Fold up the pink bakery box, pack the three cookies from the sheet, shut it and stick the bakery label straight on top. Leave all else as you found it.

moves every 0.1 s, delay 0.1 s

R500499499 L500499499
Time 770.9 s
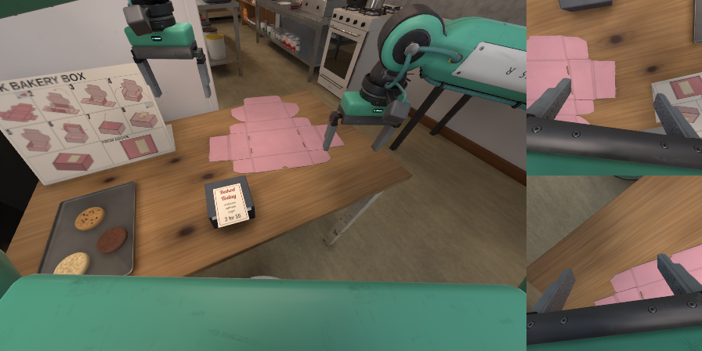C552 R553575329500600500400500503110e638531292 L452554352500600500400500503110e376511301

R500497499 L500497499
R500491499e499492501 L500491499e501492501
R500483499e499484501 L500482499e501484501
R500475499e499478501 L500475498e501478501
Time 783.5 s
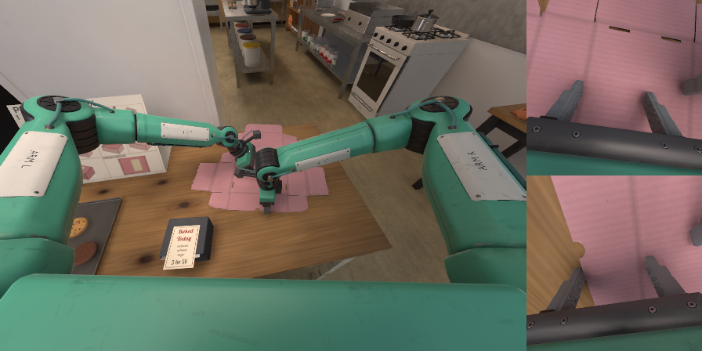C551 R504643332500600506505494600081e591557329 L500642367560580496494499400079e396556328

hold
R501495506
R501490507
R501483508
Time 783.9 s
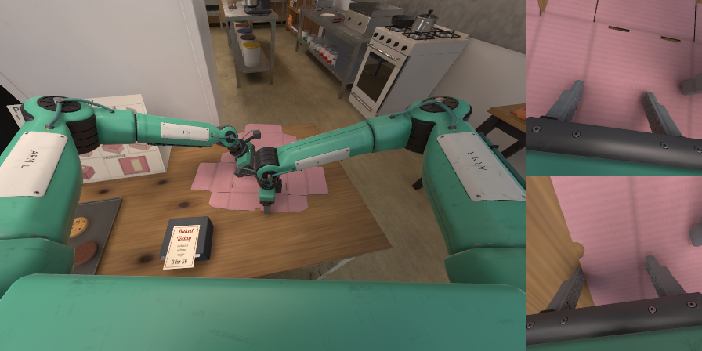C551 R504642332500600506505494600081e592556329 L500642367560580496495499400079e396556328

R500480509
R500481507
R500487503
R500499491e499497500
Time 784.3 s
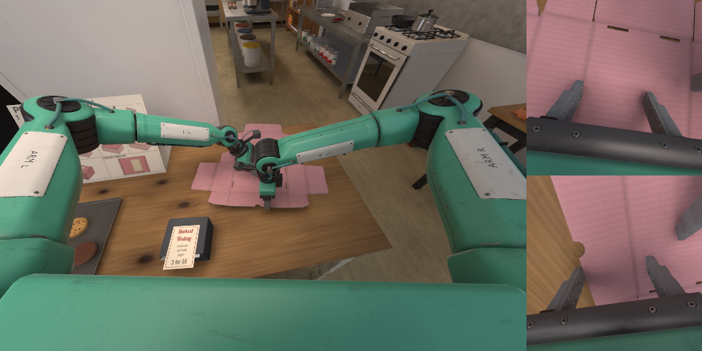C552 R504635334500600507505493600080e592553328 L500642367560580496495499400079e396556327

R500510482e497504501
R500517485e496510502
R500518494e496511503
R500512499e498508501
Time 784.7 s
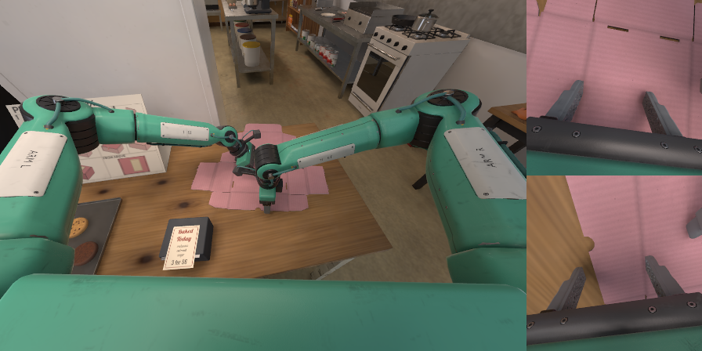C552 R504641329500600507506493600080e591556328 L500643367560580496495499400079e397556327

Re499503500
R500499500
hold
hold
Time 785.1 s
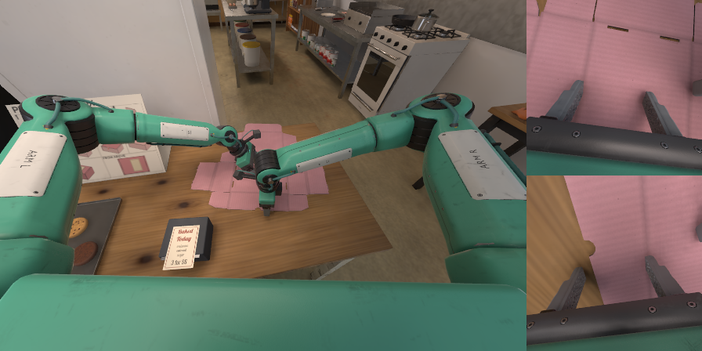C552 R503642328500600507506493600080e591556328 L500642367560580496495499400079e396555327

hold
hold
R501500501
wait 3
R501502503
R501504506500499500500
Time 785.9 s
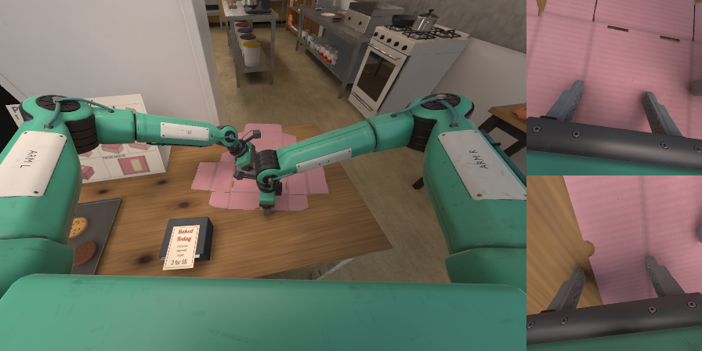C552 R504642329500600507506493600080e591556328 L500642367560580496495499400079e396555327

R502504508
R502502509
R502502510
R501502510
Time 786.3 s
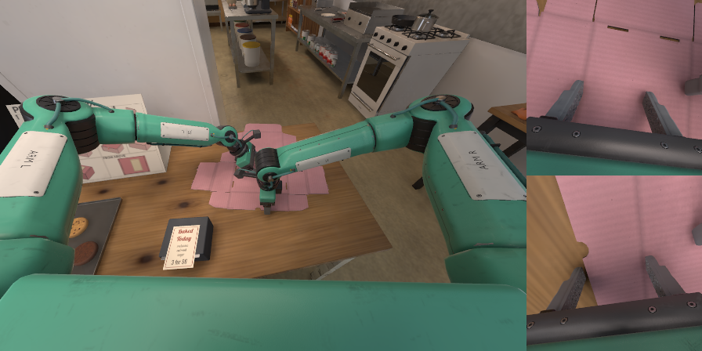C552 R504643332500600506505494600080e591557328 L500642367560580496495499400079e396556327

R501502508
hold
hold
R501498507
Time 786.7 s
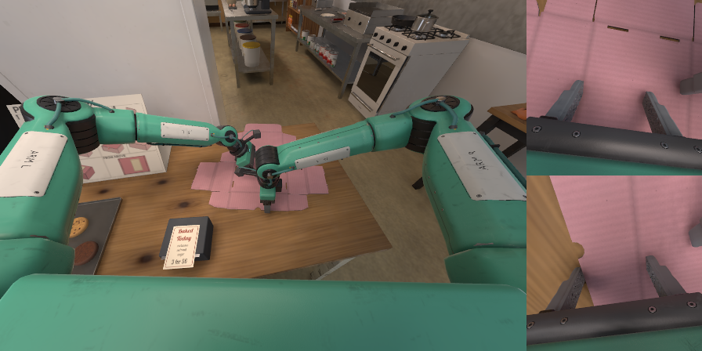C551 R504643333500600505504495600082e591557329 L500642367560580496495499400079e396556328

R501495507
R501491507
R501489508
R501488509
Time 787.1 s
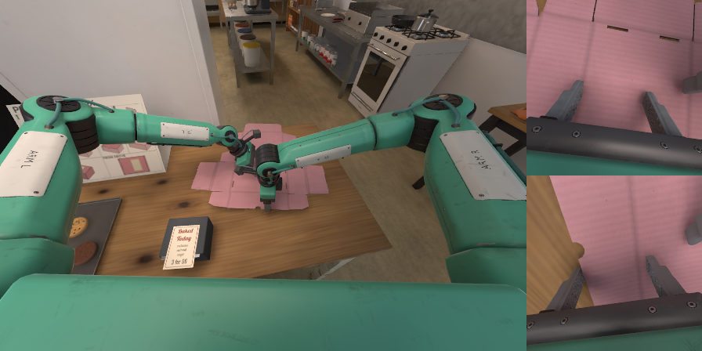C551 R504640333500600505504495600082e592555328 L500642367560580496495499400079e396556328

R501488509
R501486510
R501485511
R501487511
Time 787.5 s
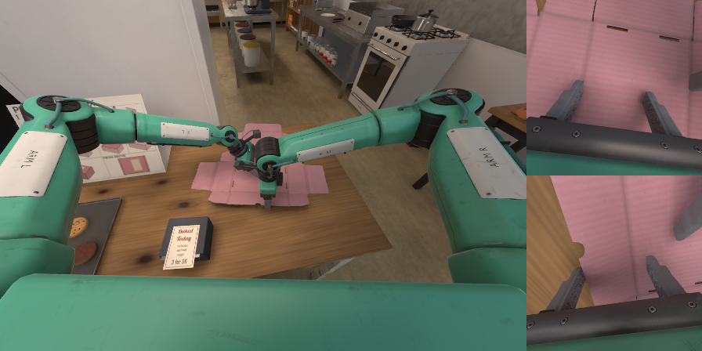C551 R504635335500600505504495600081e593552328 L500642367560580496495499400079e396556328

R500490510
R500495508
R500498506
hold
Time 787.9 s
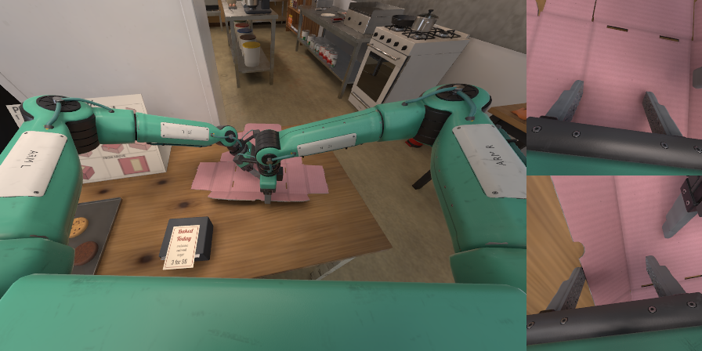C551 R504632336500600506504494600081e593551328 L500642367560580496495499400079e396556328

hold
R500505492
R499512482
R499521483e495509502
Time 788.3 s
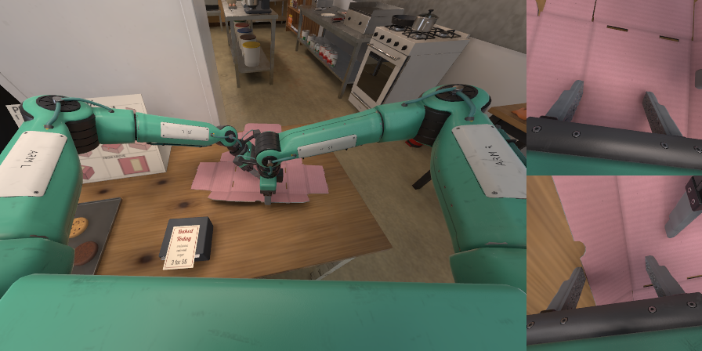C552 R504635332500600507505493600080e592552328 L500642367560580496495499400079e396555327

R500525491
R501518497
hold
hold
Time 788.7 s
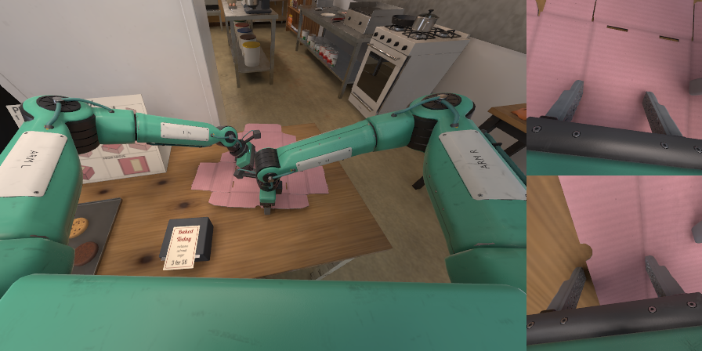C552 R504642330500600507505493600080e591556328 L500642367560580496495499400079e396556327

hold
R501500503
R501502507
R501503510
R501501510501499500500
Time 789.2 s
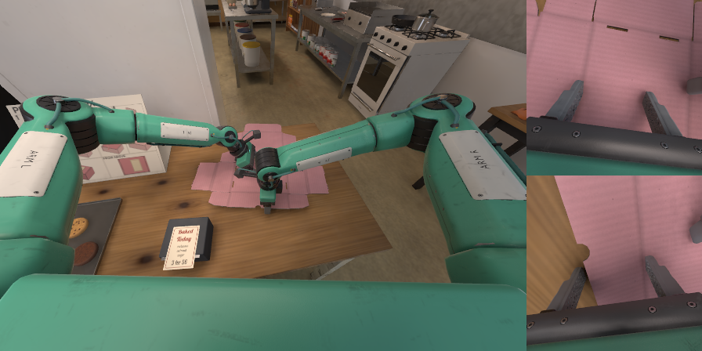C552 R504642332500600507505493600080e591556328 L500642367560580496495499400079e396556327

R501493507506499500500
R501485507512500500500
R501479509514500501500
R502477512513499504500
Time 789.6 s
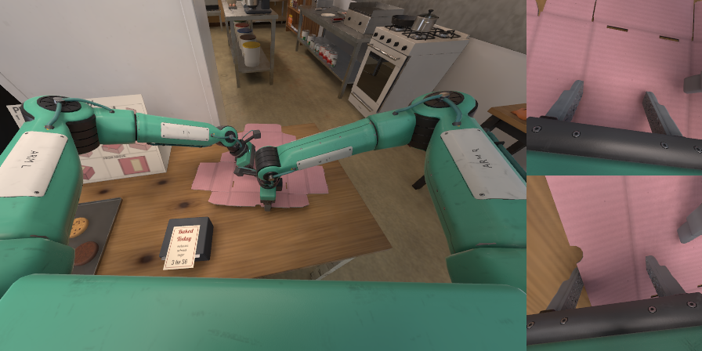C552 R504639334500599517504483599081e591552328 L500642367560580496495499400079e397556327

R503477514509498510500
R505480514504496516484
R507484516502495519500
R508489517501495520470e546510478
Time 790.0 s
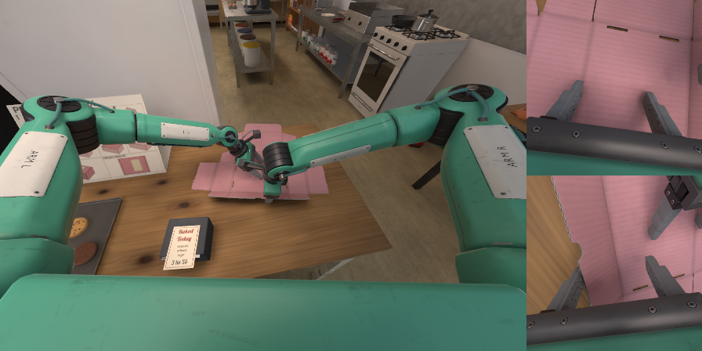C552 R505630338483595526504475597065e605551323 L500642367560580496495499400079e397556327

R508497514498495519500e542512478
R508503510494496518484
R507506503489497517500
R506508497486498515485
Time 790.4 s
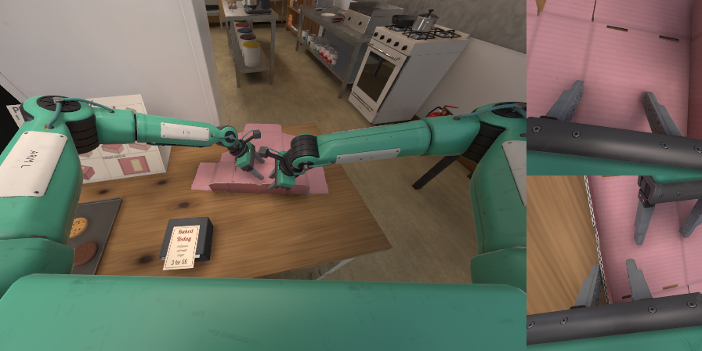C552 R507629343458589519504481598028e620557314 L500642367560580496495499400079e396556327

R505508495487499513500
R504507496490499510486
R502505497494499506500
R502504501 L500512497
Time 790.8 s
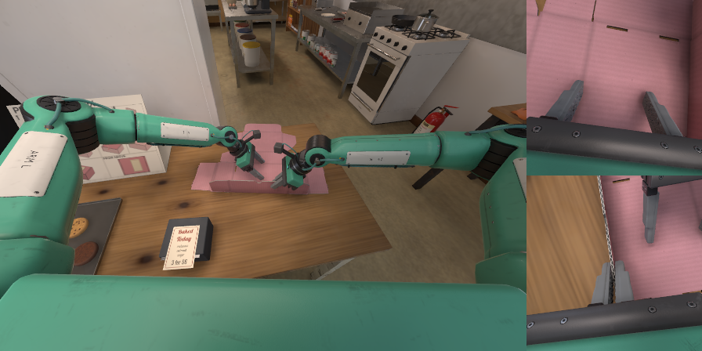C551 R508631341443582503504499600003e625563310 L500642367560580496495499400079e396556328

L496502497
L492489498501500502493
R504504500 L487471500
R507504499500500500500 L486454501502500500489e484471490
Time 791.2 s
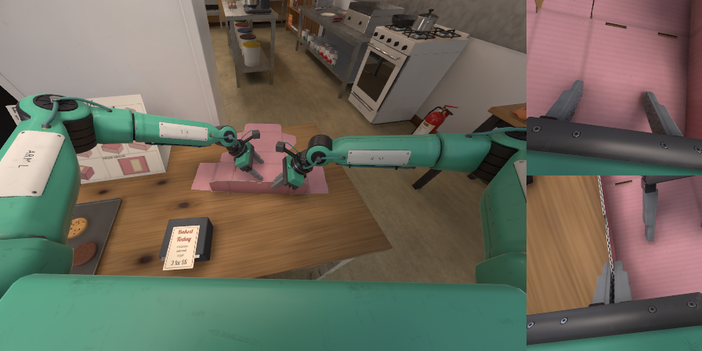C552 R509631340443582502504500600003e626563309 L497639366558581496495499400072e393551325

R515504497 L483453497501500499500
R522504496499499500500 L482458493500499498490
R526504495e518500484 L480468485500499495500
R525504495e517500484 L478479475500500492486
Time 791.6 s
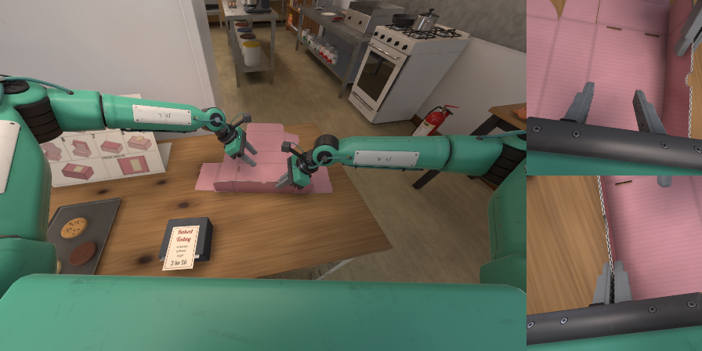C552 R515631340443582502502499600003e631562304 L490621365560580498496500400051e383542318

R519504495499500500500e512500488 L476491464499500489500
R511504497 L474498456499499487486
R505504498 L473503452499499486500
L473504451499500485487
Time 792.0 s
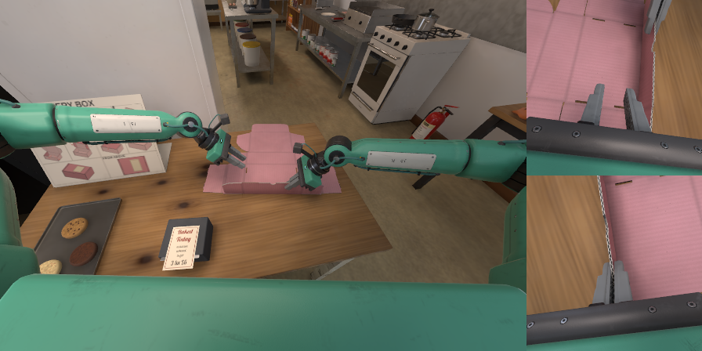C552 R521631339443582502502499600003e635562301 L480617350572569499497501400023e363550303

L476506455500500486500
L480509461500500488490e472525458
L488513475499500493500
L496515489499500497500
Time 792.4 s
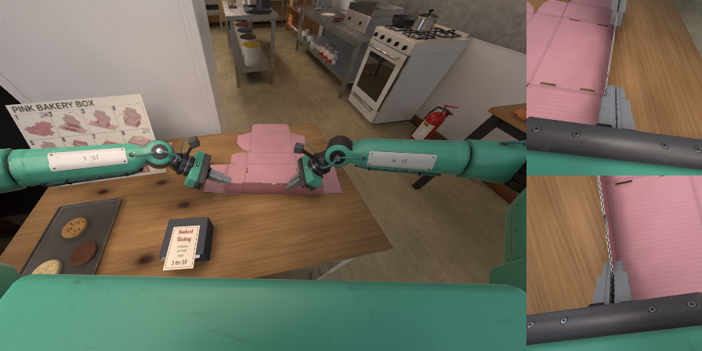C552 R522631339443582502502499600003e635562301 L471621332584554499498501400000e351560286

L500511498
hold
hold
hold
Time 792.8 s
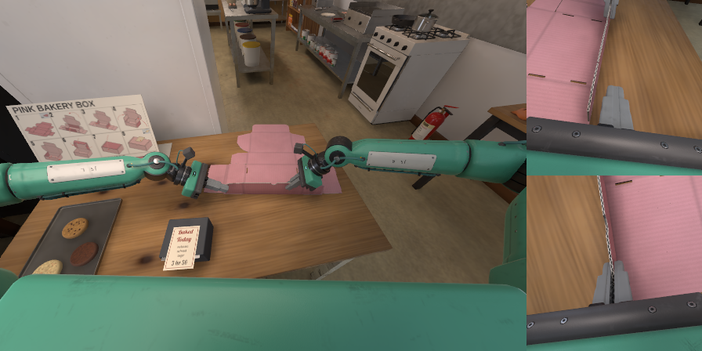C552 R522631339443582502502499600003e635562301 L470624331585553498498500400000e351562285

L502510498
L502521498
L503525501
L505521506500500500510
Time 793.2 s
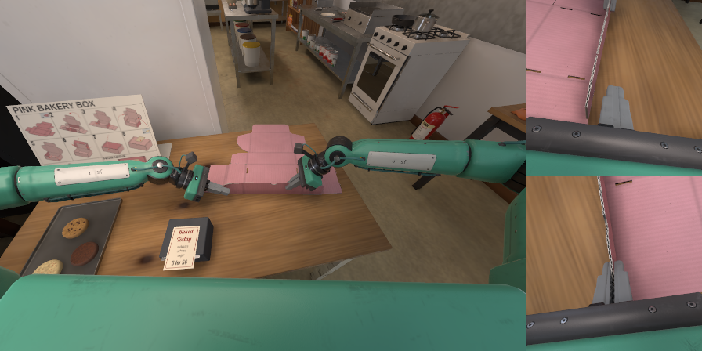C552 R522631339443582502502499600003e635562301 L470631331585553498498500400000e352566287

L508512514
L510504520500499500515
L515499519
L520499515501500500515e516499523
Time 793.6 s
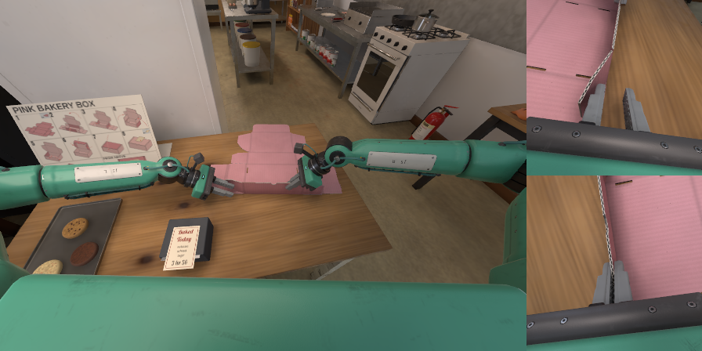C552 R522631339443582502503499600003e635562301 L474634338585553499499499400025e356569293

L525499509e518496525
L527499504e518498523
L527499500e517500520
L525499498500500500483e516500518
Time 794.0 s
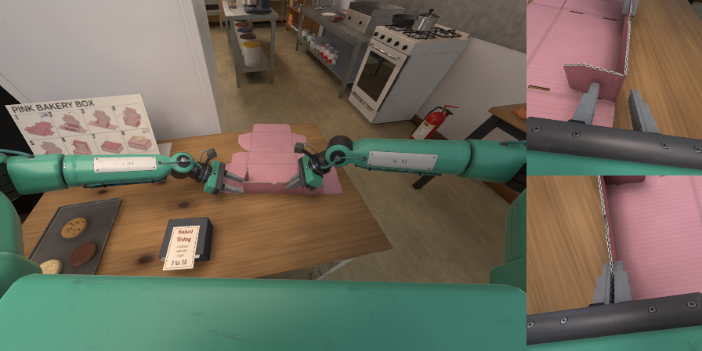C552 R522631339443582502502499600003e635562300 L484634340585553499498500400040e363567302

L519499496e512500513
L511499493500500500473
L505500494
L502500496
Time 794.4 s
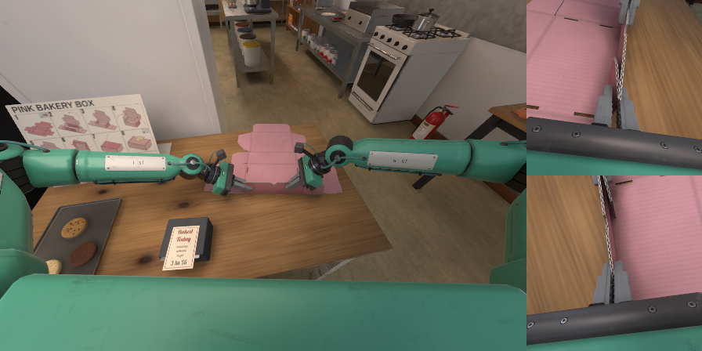C552 R522631339443582502502499600003e635562300 L489634339585553500499501400006e366566305

hold
R501502498499500500519
R504491499
R510479499499500501500 L501500497
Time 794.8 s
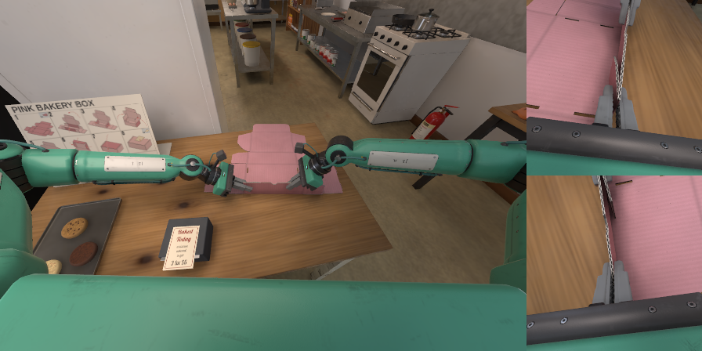C552 R523630339443582502502499600022e636561300 L490634339585553500499501400005e366566305

R518470497500499505500
R527471492500499509494
R537481486500500517500
R543492482500500523486
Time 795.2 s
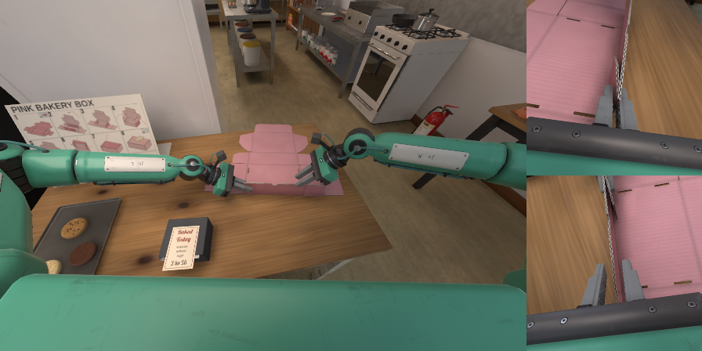C552 R533619336433574501502500600022e647562285 L490634338585553499499501400005e366566305

R541504482500500523500
R533512486500500519478
R518525492500499512500
R506533498e499512499
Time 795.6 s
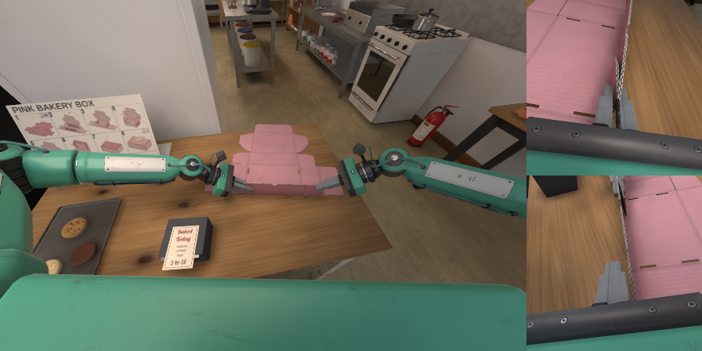C552 R546624331416554502502500600000e655569266 L489634339585553499499501400005e365566305

R498530505
R496519512500500500513
R493509518
R490502521500500500521
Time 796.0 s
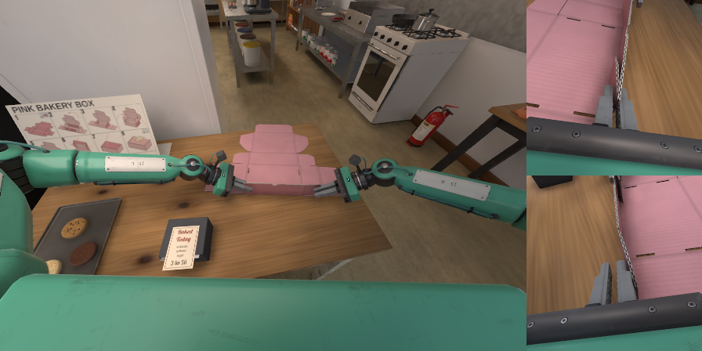C552 R545633336415553501501500600013e652574271 L489634339585553499499500400005e366566305

R484500517
R479499513500501499513
R475499507
R473499503500500500495
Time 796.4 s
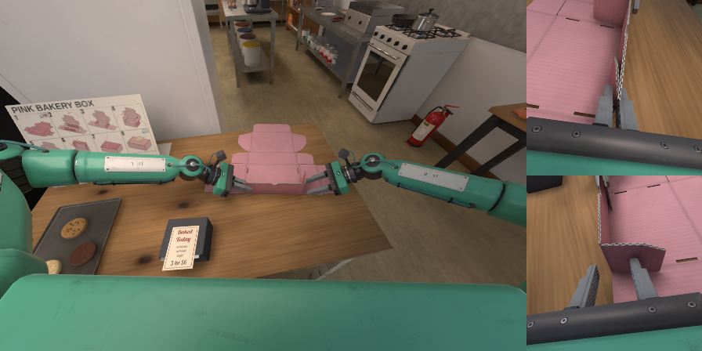C552 R538634342415553501502500600042e648576279 L489634339585553500499501400005e365566305

R474500499
R478499498500500500482
R484499495
R491499494501500500490
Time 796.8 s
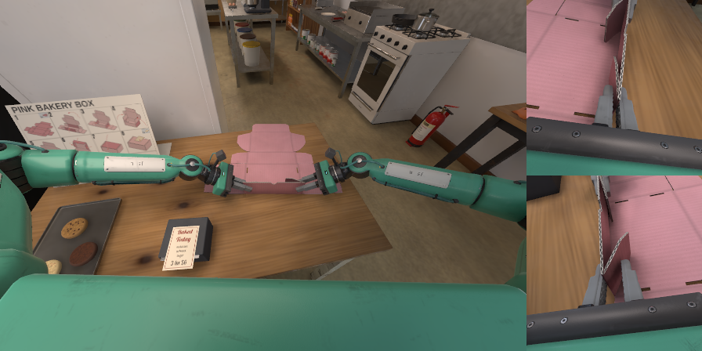C552 R529634341415553501501500600019e645577284 L489634339585553500500501400005e365566305

R497499495500500500481
R499499497500500500500
hold
hold
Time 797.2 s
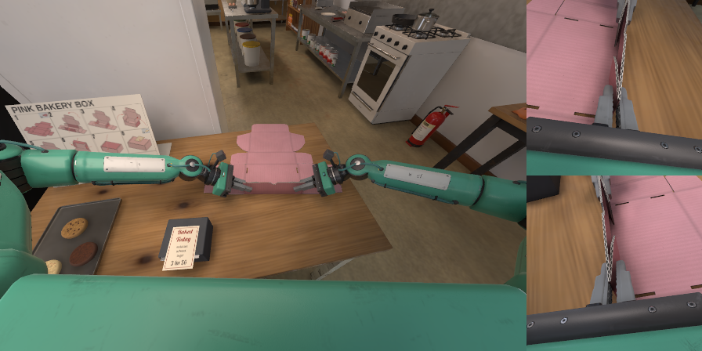C552 R528634340415553503503499600007e645577284 L489634339585553500500500400005e365566305

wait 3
R502499501
R505499503499498500512
R510499505e500500500
R517498506500498500519e502498497
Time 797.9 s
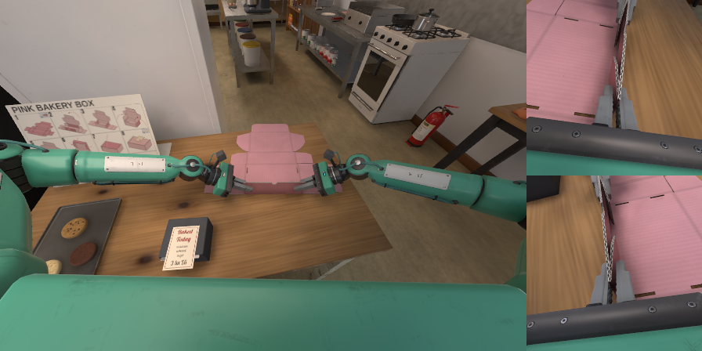C552 R529634341415553502502500600019e645577284 L489634339585553500500501400005e366566305

R525498505e506497491
R530496503500499500503
R532487508
R529475516500500499505
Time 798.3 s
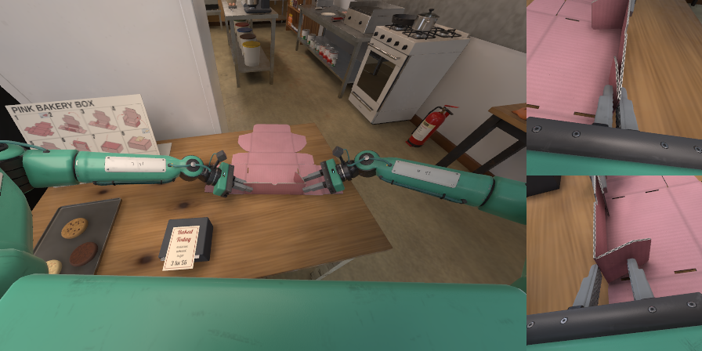C552 R540633343415553500500500600035e649575278 L489634338585553500500501400005e366566305

R525465524500500498500
R522458529500500498500 L500499499
R520456530499500498500 L499497499499500499500
R520456531497500498500e494482515 L497493499499500497500
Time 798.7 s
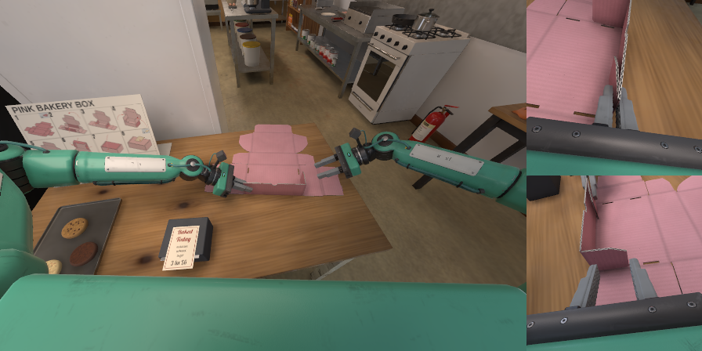C552 R550618354416555500501500600040e649569279 L489634338585553499499501400005e365566305

R516465530490502498500 L495489499500499493500
R512474530481505498500 L494486499500498491500
R506486528470508498500 L493485499499498490500
R502495527462509498500 L494484499499499490500
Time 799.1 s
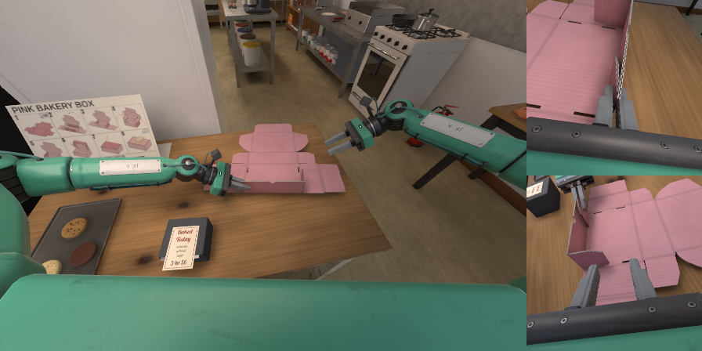C552 R557605367418556493506520598040e643563290 L487629338589545500500500400005e361573298

R500500527458510498500 L494485499499499489500
R500502528456511498500 L495485498500499490500
R500502527456512498500e456505542 L496487498500498491500
R499503526455512499500e452509539 L497489498499499493500
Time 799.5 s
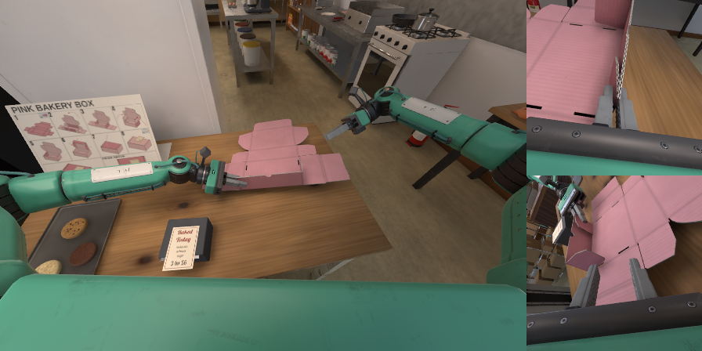C552 R558605379416547473519573566040e628565307 L485623338595533501501500400005e357580291

R499502526456512499500
R499505525457511498500 L500497499500500498500
R500511520467508499500
R499516512478505499500
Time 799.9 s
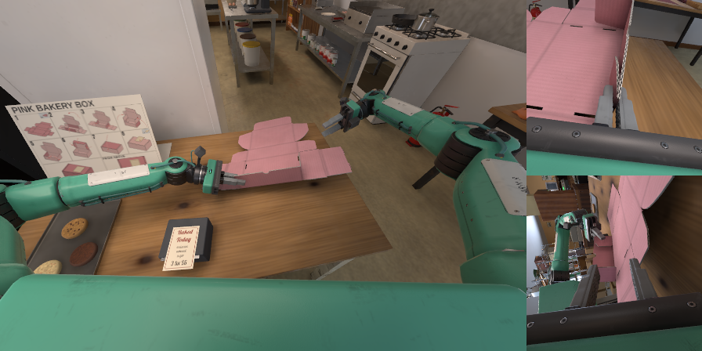C552 R558607390411528463527596508040e607572320 L485621338596528502502500400005e357581289

R499518504489503500500
R499516499
R500510497
hold
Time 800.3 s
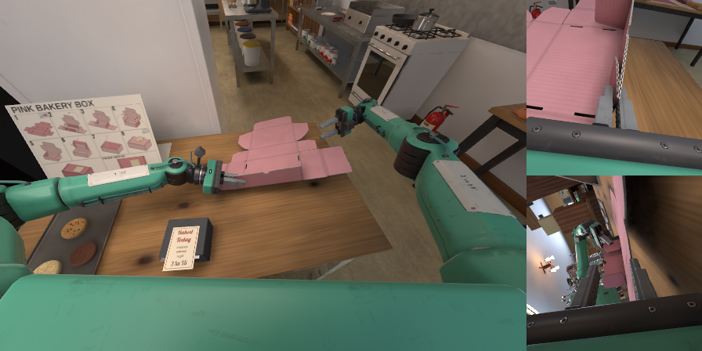C552 R558614393410522463527596493040e596578323 L485621338596528502502500400005e357581289

hold
hold
hold
R498506493499502500500
R495512489498504501500
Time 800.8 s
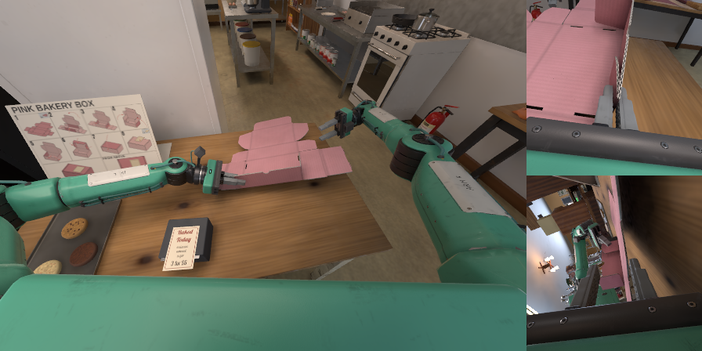C552 R558615393410523463527596493040e599578322 L485621338596528502502500400005e357581289

R489514488498504502500
R481513491499503502500
R472512495
R468509498500501500496
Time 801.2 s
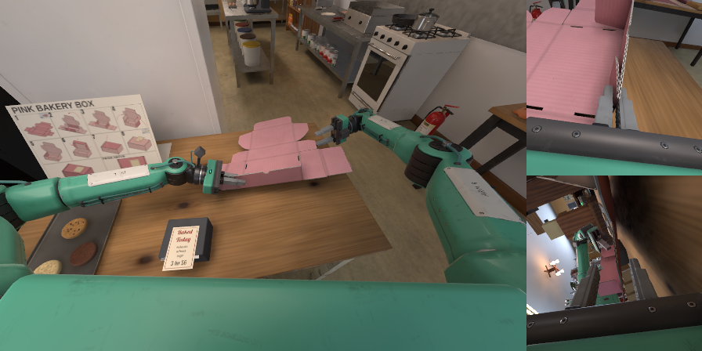C552 R551621389408520467525596489040e605581319 L485621338596528502502500400005e356581289

R467506499
R469507499500501500496
R474506499e486503506
R478505499500500500493
